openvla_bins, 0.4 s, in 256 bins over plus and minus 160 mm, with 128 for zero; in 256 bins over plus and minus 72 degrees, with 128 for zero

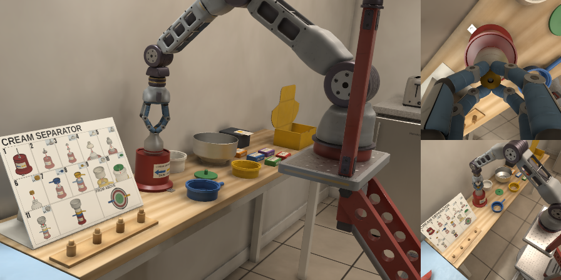R -195 -42 1763, -8 97 25, 96 1 29, 1, tips 19 -9 146, 18 8 146, -18 8 146, -18 -7 146. Base. Camera 624, 8 -97 -25

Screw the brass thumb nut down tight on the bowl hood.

128 128 128 124 180 141 40 128 120 129 128 138 129 128 139 130 128 118 129 128 128 128
